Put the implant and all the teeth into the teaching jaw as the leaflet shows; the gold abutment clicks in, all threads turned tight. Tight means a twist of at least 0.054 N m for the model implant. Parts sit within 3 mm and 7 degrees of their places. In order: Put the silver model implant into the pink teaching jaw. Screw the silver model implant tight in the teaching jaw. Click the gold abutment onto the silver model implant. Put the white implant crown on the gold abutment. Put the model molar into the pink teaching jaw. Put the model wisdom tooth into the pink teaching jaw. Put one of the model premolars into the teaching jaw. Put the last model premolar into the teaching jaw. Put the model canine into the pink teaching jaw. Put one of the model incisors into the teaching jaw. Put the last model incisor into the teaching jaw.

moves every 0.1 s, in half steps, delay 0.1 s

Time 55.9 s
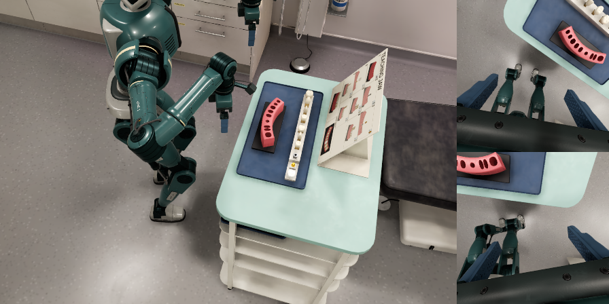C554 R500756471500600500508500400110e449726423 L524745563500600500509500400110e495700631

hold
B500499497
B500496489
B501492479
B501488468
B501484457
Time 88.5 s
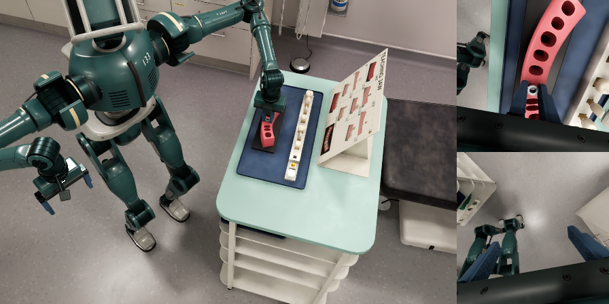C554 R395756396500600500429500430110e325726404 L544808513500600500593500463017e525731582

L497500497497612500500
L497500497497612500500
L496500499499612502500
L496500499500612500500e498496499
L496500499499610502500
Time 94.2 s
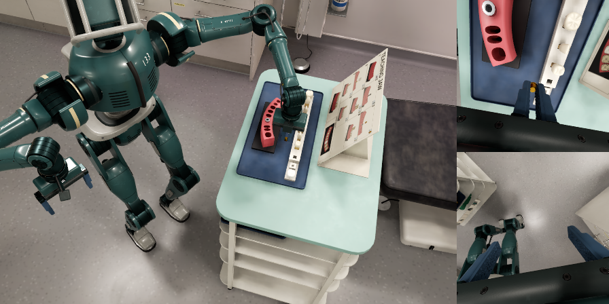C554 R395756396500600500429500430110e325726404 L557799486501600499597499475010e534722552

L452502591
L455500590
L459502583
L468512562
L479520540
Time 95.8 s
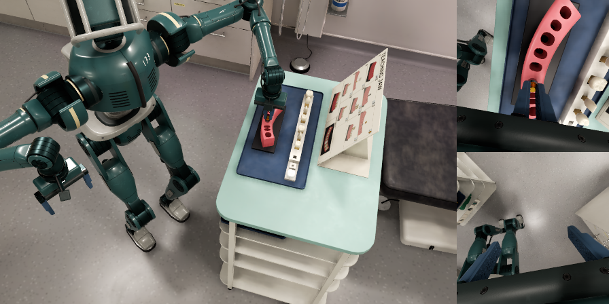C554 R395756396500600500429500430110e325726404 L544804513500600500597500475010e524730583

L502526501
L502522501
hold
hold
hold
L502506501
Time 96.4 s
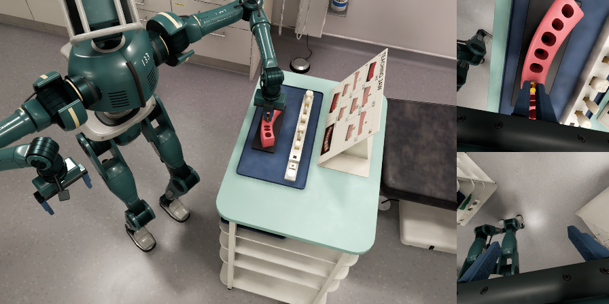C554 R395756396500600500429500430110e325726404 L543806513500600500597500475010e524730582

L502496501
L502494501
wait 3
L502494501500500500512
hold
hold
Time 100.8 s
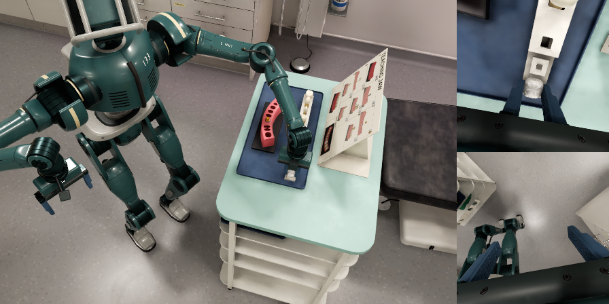C554 R395756396500600500429500430110e325726404 L564819460500600500597500474029e533737523

L494416516
L485422540501498498500
L477438562
L470464582502496501500
L465484591502494501500
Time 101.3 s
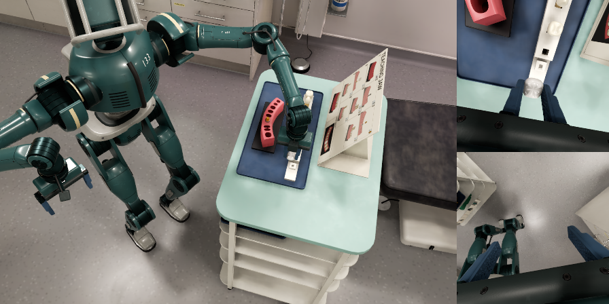C554 R395756396500600500429500430110e325726404 L562801466501600500597499475029e535725535

L464496595500492500500
L463500597500494500500
L463500597502494501500
L463500597502494501500e471506599
L464500592502494501500
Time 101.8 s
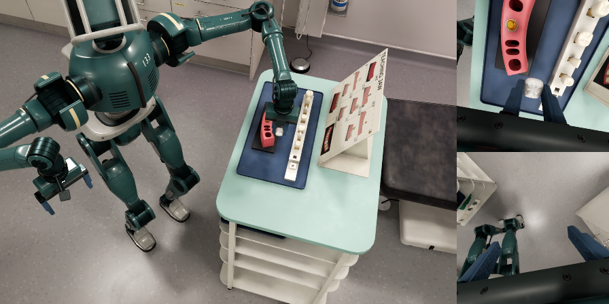C554 R395756396500600500429500430110e325726404 L551798493501600500598499480029e532725563

L466504587502496501500
L474514567502496501500
L485520542
L493516520
hold
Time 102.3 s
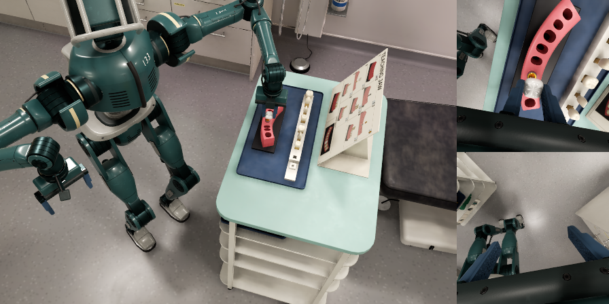C554 R395756396500600500429500430110e325726404 L544799511500600500599500484029e524730582

hold
hold
L501508498499498502500
L501518498
L500522500497500500500
L500520500
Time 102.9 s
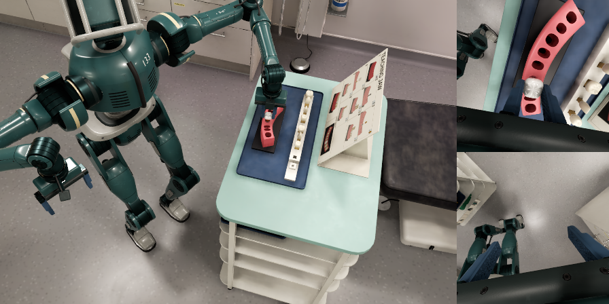C554 R395756396500600500429500430110e325726404 L543803513499600500599501485029e524730583

L500514500
hold
hold
L500502500500500500511
hold
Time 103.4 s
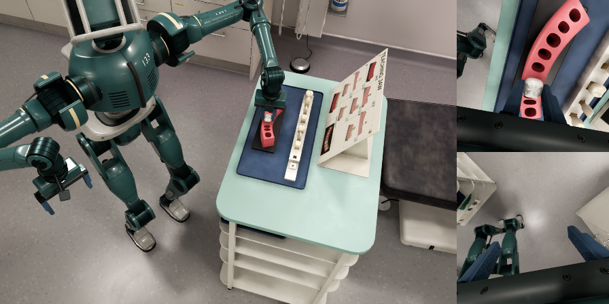C554 R395756396500600500429500430110e325726404 L543805513500600499599500485029e524731583

hold
hold
L500496500500500500516
L502476501
L509456508
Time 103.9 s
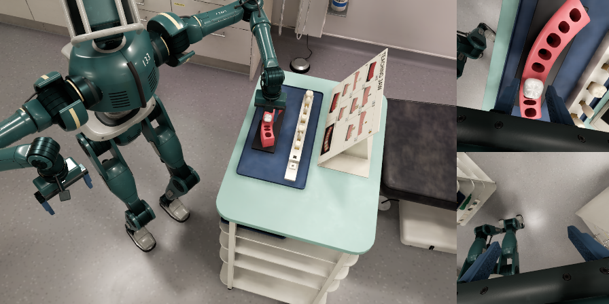C554 R395756396500600500429500430110e325726404 L544805513500600499599500485048e524731583

L534460528500502500500
L560482553500504500500
L573496565500504500500
L577502567500504500500
L576504565501504498500
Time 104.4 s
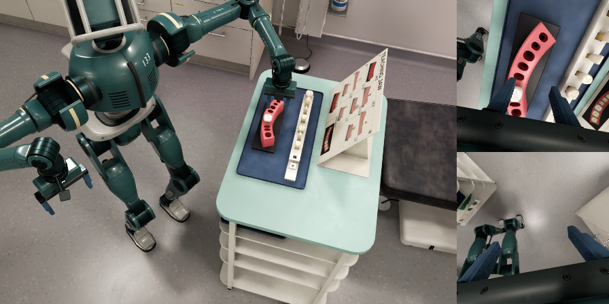C554 R395756396500600500429500430110e325726404 L552798520499600499599500483056e520732588

L575504566501506498500
L575504566501506498500
L575504566501504498500
L576504565501504498500
L573506565500506500500
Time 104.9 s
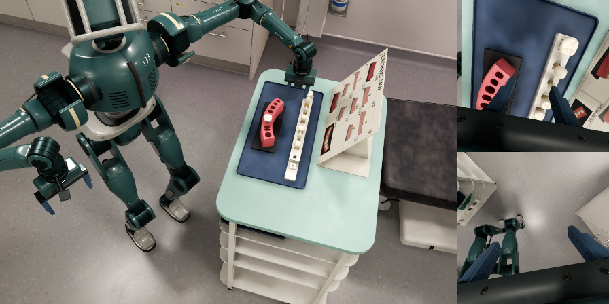C554 R395756396500600500429500430110e325726404 L574799540500600499598500478056e519733590

L563520553
Re502500501 L547536540501504498500e519492474
L526544522
L511540509501500498500
L500528503
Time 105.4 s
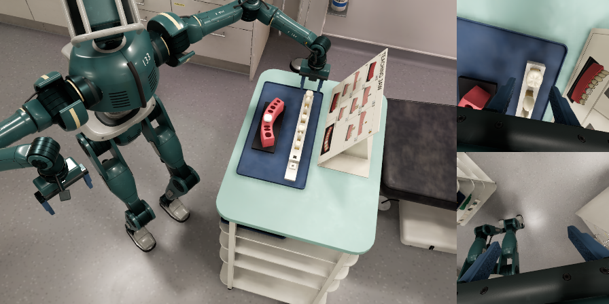C554 R395756396500600500429500430110e325726404 L588805552500600500597500475056e523732584

hold
hold
hold
L501514498500500500488
L501526498500502500460
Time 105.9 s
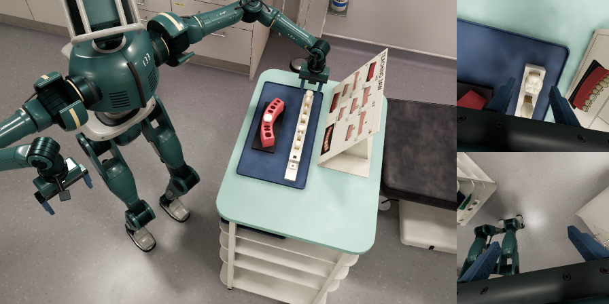C554 R395756396500600500429500430110e325726404 L589809553500600500597500475056e524732583

L500520497500502500460
L500506500500500500460
L500500500500500500464
hold
L500500500
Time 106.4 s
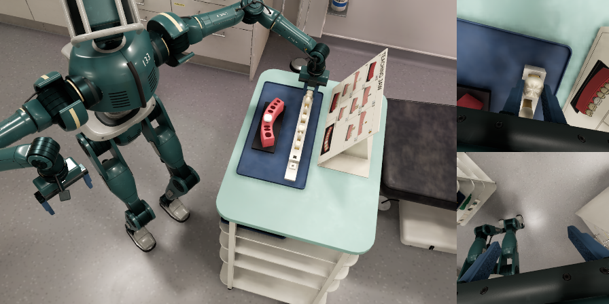C554 R395756396500600500429500430110e325726404 L589812552500600500597500474029e525732582

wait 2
L500474500
L500444500
L500420500
L497412497500498500500
L485414484500496500500
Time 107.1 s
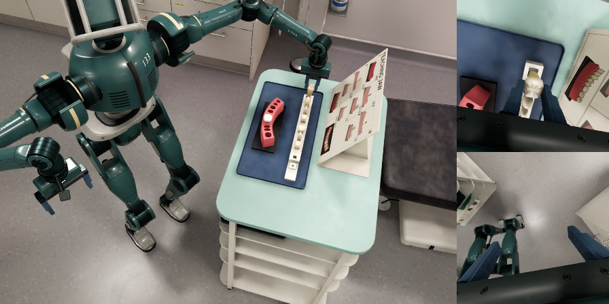C554 R395756396500600500429500430110e325726404 L589800552500600500597500474029e523731585

L469428466500494500500
L450454447500492500500
L436480433502490501500
L430496428502488501500
L428500424500488500500
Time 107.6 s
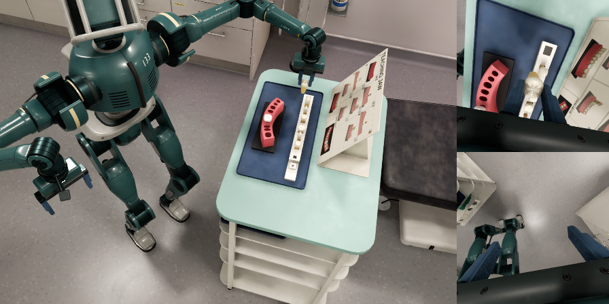C554 R395756396500600500429500430110e325726404 L579787542500600500598500480029e520731589

L427502425499488502500
L427502425499488502500
L428502424499488502500
L430500425500488500500
L429500426500488500500e517480470
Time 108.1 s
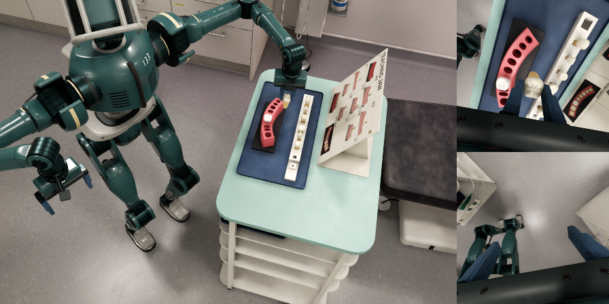C554 R395756396500600500429500430110e325726404 L560787522500600500600500491029e522730586

L430502428499488502500e520478467
L441514440499490502500e520484464
L457530455499494502500e516490469
L477540475e511500478
L492540491
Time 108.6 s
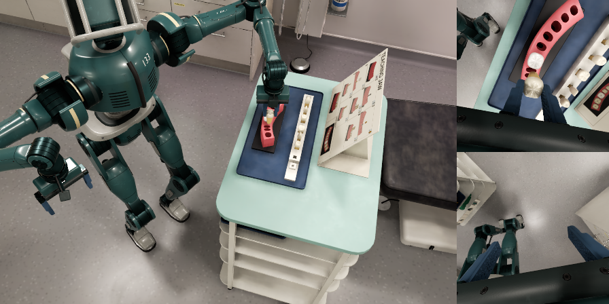C554 R395756396500600500429500430110e325726404 L543791504500600500600500501029e527726577

L498526499
hold
hold
hold
hold
L502514501500498500500
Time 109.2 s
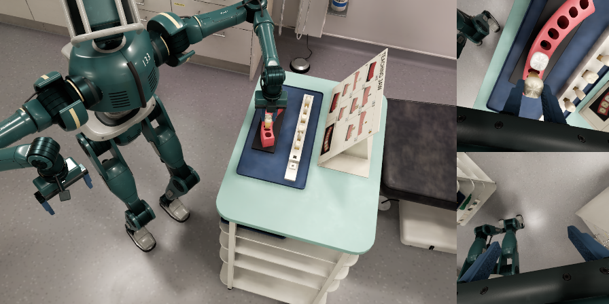C554 R395756396500600500429500430110e325726404 L543796504500600500600500500029e528727576

L503528500
L501536498500498503500
L498536499
L498534499
L500528500
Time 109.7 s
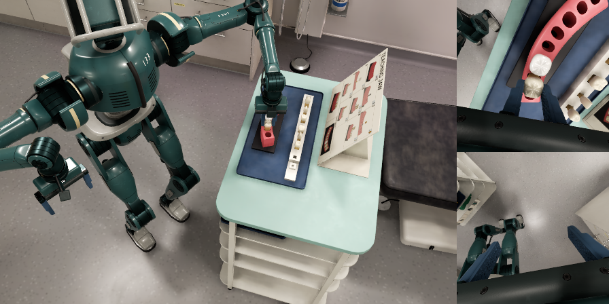C554 R395756396500600500429500430110e325726404 L543803504499600500600501502029e528728575

L500518500
hold
hold
hold
L500504500500500500511
hold
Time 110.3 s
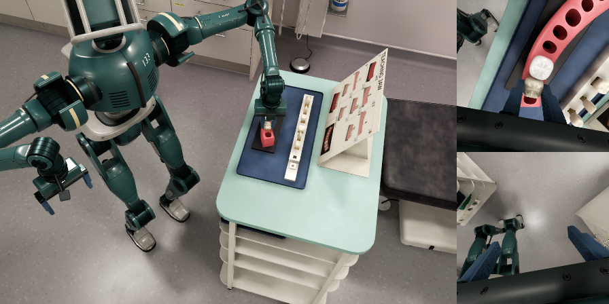C554 R395756396500600500429500430110e325726404 L543806504499600500600501502029e529729574

hold
hold
L502486501500500500513
L504462501
L524456502500506500500
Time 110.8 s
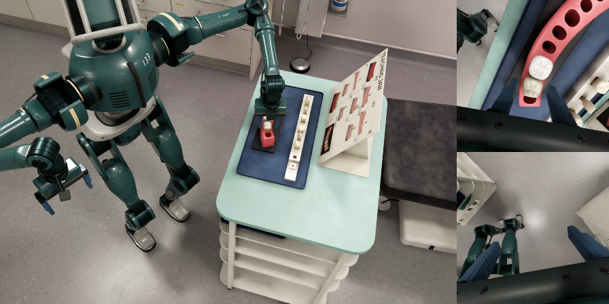C554 R395756396500600500429500430110e325726404 L543805504499600500600501502052e529729574

L559470508500514500500
L585490511500520500500
L596500513500522500500
L596506513501522498500e512492471
L595512512500524497500
